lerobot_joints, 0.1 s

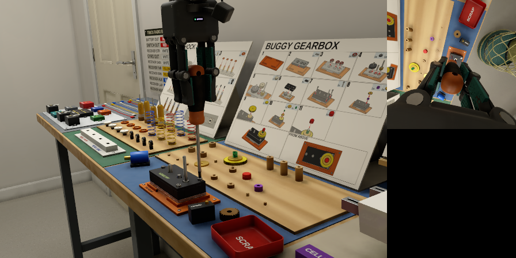R joints 96 42 85 107 -86 -87 -5, 715 -122 195, 1 0 -100, -94 34 0, 30. Torso joints 711. Camera 213 -556 291, 73 64 -24, 65 -76 -6
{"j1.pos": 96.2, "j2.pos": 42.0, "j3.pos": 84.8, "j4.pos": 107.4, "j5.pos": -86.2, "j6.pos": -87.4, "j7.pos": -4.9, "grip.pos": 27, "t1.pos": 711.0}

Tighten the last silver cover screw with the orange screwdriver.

{"j1.pos": 96.7, "j2.pos": 42.1, "j3.pos": 84.1, "j4.pos": 107.4, "j5.pos": -85.7, "j6.pos": -86.7, "j7.pos": 20.9, "grip.pos": 19, "t1.pos": 709.3}
